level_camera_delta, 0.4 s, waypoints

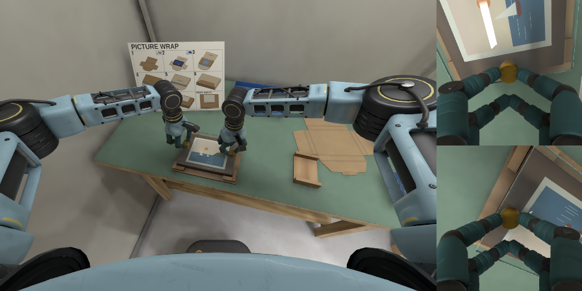R 49 516 346, 0 100 0, -95 0 -30, 16, tips 18 -15 129, 19 17 131, -19 4 126, -19 -5 125. L -146 517 378, 0 100 -1, -41 -1 -91, 16, tips 18 15 130, 19 -17 130, -19 -4 126, -19 5 126. Base. Head 0 55. Camera 582, 0 82 57, 100 0 0

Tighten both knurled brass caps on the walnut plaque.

R518500496500625500485t500530483i500454465m500469475r500531475 L516500512500625499485t500468481i500545466m500532474r500468474 B500500500 E500499
